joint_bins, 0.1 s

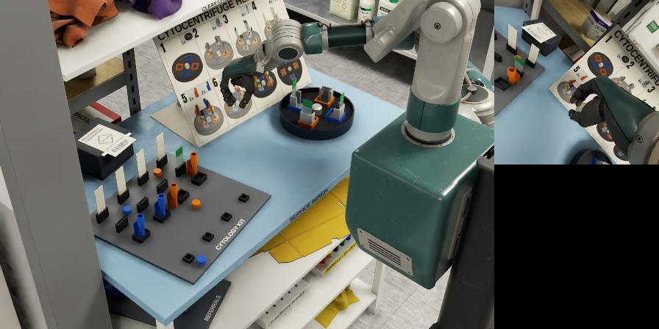R joints 86 54 -93 95 65 -48 36, 638 -192 129, 6 3 -100, 96 26 7, 12, tips 15 33 124, 24 60 125, 7 61 126, -10 40 66, -21 39 60. Torso joints 692. Base. Camera -343 834 1113, 52 -56 -64, -74 -68 0

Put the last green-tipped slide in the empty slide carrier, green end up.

126 118 130 129 118 122 143 34 128 128 128 128 128 128 128 128 128 128 128 128 128 128 128 128 128 128 128
